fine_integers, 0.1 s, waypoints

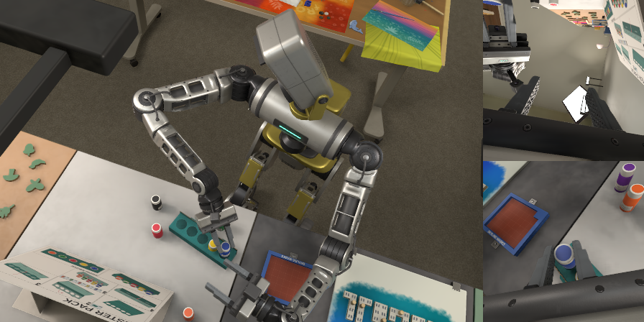R 455 21 109, 35 63 -69, 88 -48 0, 28. L 557 69 212, 1 -100 -1, 98 0 18, 70. Base. Camera 781 193 1240, -45 -23 -86, -57 82 8
45459,2142,10899,-22148,-13036,-9407,2780,55712,6949,21217,12890,10859,-10713,7023,0,0,0

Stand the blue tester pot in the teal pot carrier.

45434,2141,10713,-22144,-13038,-9431,2378,55695,6962,21212,12862,10811,-10742,7023,59,3,-3
